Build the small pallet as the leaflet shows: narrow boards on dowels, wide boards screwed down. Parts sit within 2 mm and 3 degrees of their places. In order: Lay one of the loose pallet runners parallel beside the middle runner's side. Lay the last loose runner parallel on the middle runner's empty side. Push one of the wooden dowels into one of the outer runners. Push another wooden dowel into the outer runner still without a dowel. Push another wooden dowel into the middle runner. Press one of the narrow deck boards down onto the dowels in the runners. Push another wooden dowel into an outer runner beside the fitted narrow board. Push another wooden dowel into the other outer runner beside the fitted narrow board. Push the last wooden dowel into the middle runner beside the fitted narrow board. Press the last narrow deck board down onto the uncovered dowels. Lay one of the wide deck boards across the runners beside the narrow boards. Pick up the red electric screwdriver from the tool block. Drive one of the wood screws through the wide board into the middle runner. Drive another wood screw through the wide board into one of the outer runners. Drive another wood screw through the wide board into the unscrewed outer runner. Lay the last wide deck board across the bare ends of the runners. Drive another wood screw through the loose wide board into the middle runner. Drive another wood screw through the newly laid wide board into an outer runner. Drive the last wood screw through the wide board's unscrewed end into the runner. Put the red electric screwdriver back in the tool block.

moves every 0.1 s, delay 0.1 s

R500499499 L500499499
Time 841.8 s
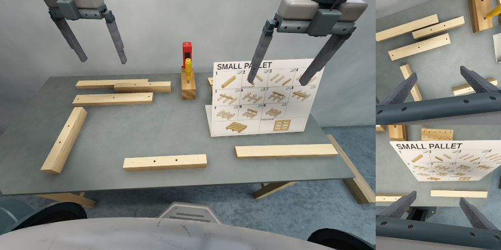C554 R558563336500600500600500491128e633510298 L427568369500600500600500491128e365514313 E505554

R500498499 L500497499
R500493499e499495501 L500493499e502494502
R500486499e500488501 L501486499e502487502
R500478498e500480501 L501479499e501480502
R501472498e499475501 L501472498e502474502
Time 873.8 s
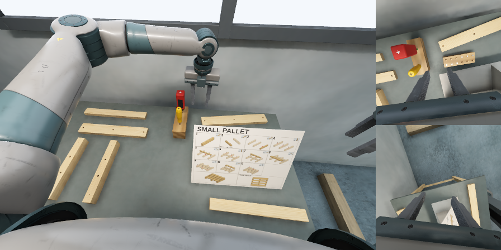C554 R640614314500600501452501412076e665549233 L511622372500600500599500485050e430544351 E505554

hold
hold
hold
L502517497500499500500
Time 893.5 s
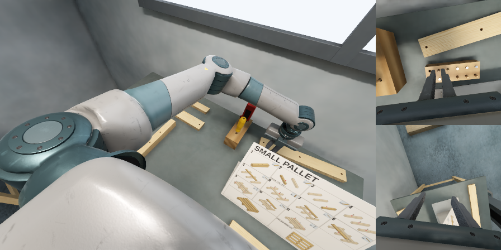C554 R661614226500600500412500452076e637549144 L595666332500600500580500440016e517572356 E537554

hold
L499510499
L499519498
L499519498
hold
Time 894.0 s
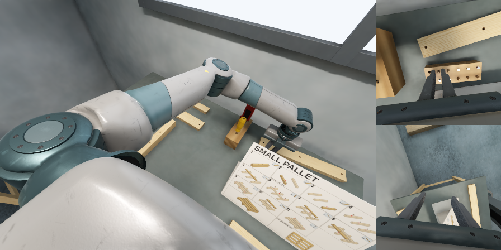C554 R661614226500600500412500452076e637549144 L595669332500600500580500440016e517574356 E537554

L499504499
hold
hold
hold
hold
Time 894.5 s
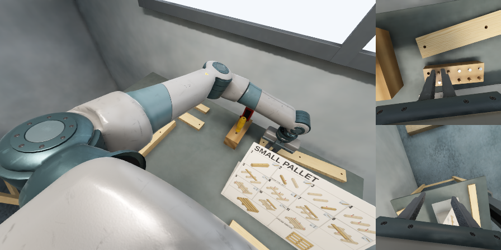C554 R661614226500600500412500452076e637549144 L595671331500600500580500440016e517576355 E537554

hold
L500499499
hold
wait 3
L498499500500500500484
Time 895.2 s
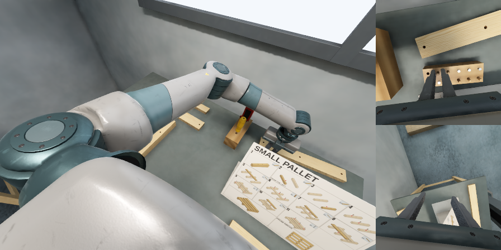C554 R661614226500600500412500452076e637549144 L595671331500600500580500440016e518576355 E537554

hold
hold
hold
L499491500
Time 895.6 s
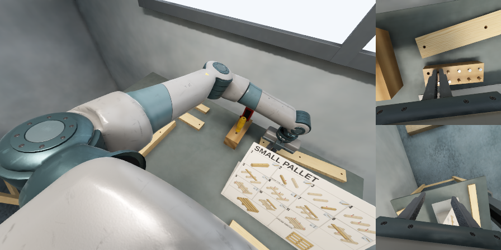C554 R661614226500600500412500452076e637549144 L595671331500600500580500440006e518576355 E537554

L499476500
L498461500
L497453500e498471509
L490448500e493466513
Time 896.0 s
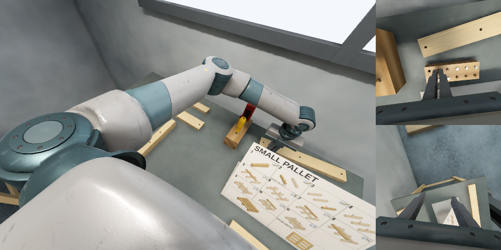C554 R661614226500600500412500452076e637549144 L595666331500600500580500439006e517573356 E537554

L480445502
L469442503
L462440504
L459439504
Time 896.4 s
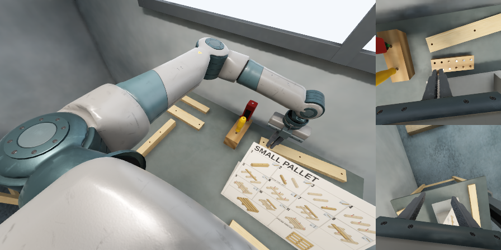C554 R661614226500600500412500452076e637549144 L590649332500600501580500440006e512561362 E537554

L457439504e467462522
Re501498502 L453445505e462464521
L446455506e457469521
L438471507
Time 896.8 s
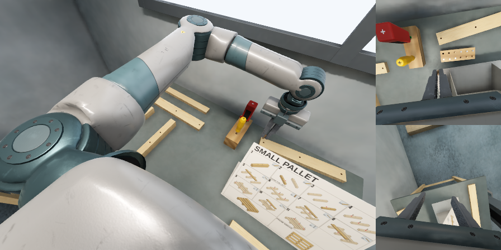C554 R661615226500600500412500452076e637549144 L575628333501600501580500440006e501550369 E537554

L432489508
L429505508
L428515508
L429519508
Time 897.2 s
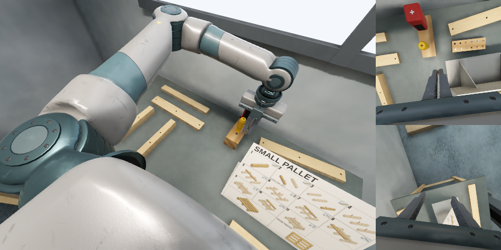C554 R661615226500600500412500452076e638549144 L555625336501600501580500440006e483546377 E537554

L429520507e436509512
L429520507
L429520507
L429520507
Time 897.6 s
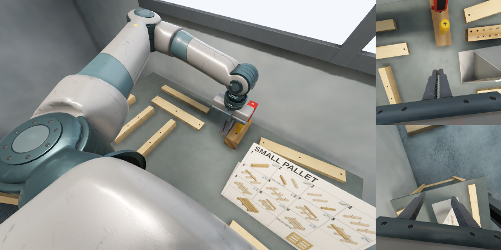C554 R661615226500600500412500452076e638549144 L532631339500600500580500440006e463549381 E537554

L429520508
L429520508
L429520507
L429520507
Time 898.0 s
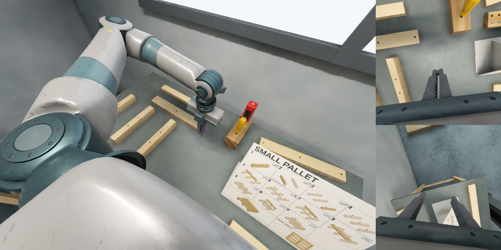C554 R661615226500600500412500452076e638549144 L513637341500600500580500440006e439553381 E537554

L429520507
L429520508
L429520507
L429520508
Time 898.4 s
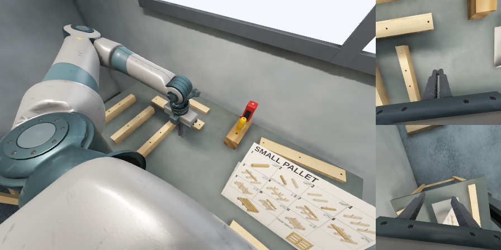C554 R661615226500600500412500452076e638549144 L487645344500600500580500440006e413557374 E537554

L430520507
L430520507
L430520507
L434521507
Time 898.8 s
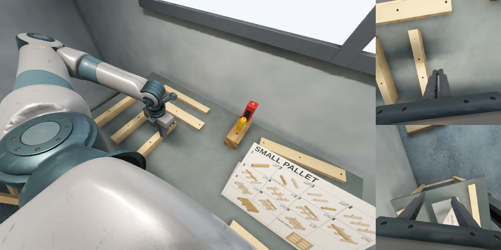C554 R661615226500600500412500452076e638549144 L465651346500600500580500439006e388557360 E537554

L444522506
L459520504
L476513502
hold
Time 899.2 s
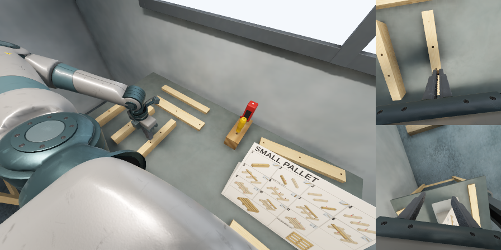C554 R662615226500600500412500452076e639549144 L449658349500600500580500440006e373555346 E537554

hold
hold
hold
hold
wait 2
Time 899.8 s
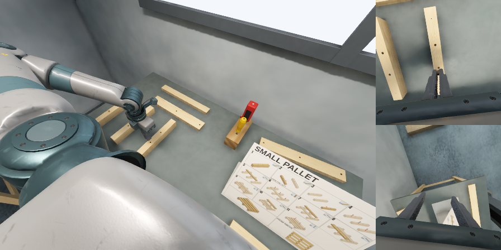C554 R661615226500600500412500452076e638549144 L447659349500600500580500440006e371554344 E537554

L500500500
hold
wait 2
L500509499
L501518499
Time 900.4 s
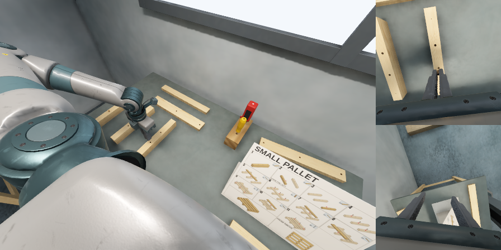C554 R661615226500600500412500452076e638549144 L447660349500600500580500440006e371555344 E537554

L501520499
L500516500
L500512499
L499509499
